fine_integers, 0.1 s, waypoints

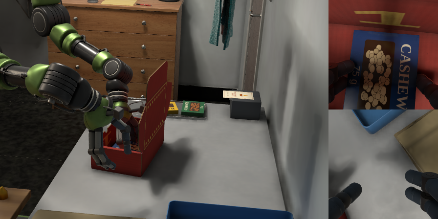R 535 -382 934, 39 -5 -92, -45 -88 -15, 53, tips 0 -35 146, 12 35 147, -12 34 147. L 512 -93 813, 31 -1 -95, -13 -99 -3, 76, tips 0 47 146, 12 -43 146, -12 -50 147. Camera 769 -1384 1486, -11 92 -38, 99 14 3
53549,-38250,93386,-29330,7535,-6130,5263,0,-3525,14561,1151,3479,14685,-1151,3417,14672,51226,-9268,81253,-30845,2088,-4902,7632,0,4697,14558,1151,-4296,14633,-1152,-4995,14655

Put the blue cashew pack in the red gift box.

53558,-38195,93404,-29467,7386,-6096,5218,0,-3554,14564,1152,3467,14692,-1151,3355,14627,51209,-9267,80561,-30866,2105,-4938,6127,0,3893,14543,1151,-4177,14652,-1151,-3899,14650
